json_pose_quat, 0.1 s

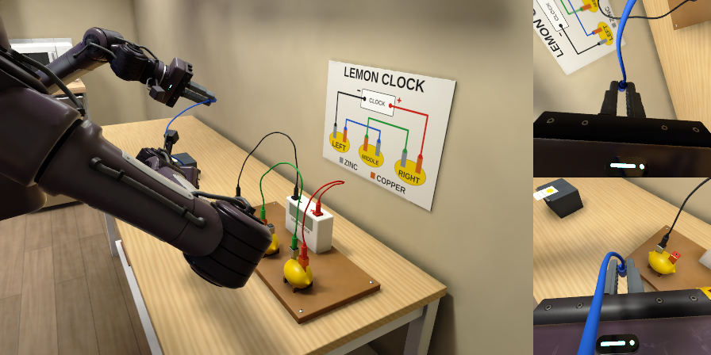R 485 113 171, 70 46 -55, 59 -80 8, 11. L 584 162 372, 85 -24 -47, -28 56 -78, 11. Base. Camera 41 -680 574, 61 69 -40, 75 -66 0
{"right": {"position": [0.485, 0.113, 0.171], "rotation": [0.116, -0.830, -0.291, -0.461], "gripper": 0.011}, "left": {"position": [0.584, 0.162, 0.372], "rotation": [0.401, -0.339, 0.788, -0.322], "gripper": 0.011}, "base": [0.000, 0.000, 0.000]}

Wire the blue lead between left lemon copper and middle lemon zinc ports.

{"right": {"position": [0.475, 0.078, 0.201], "rotation": [0.109, -0.835, -0.276, -0.464], "gripper": 0.000}, "left": {"position": [0.577, 0.139, 0.354], "rotation": [0.331, -0.466, 0.732, -0.372], "gripper": 0.000}}
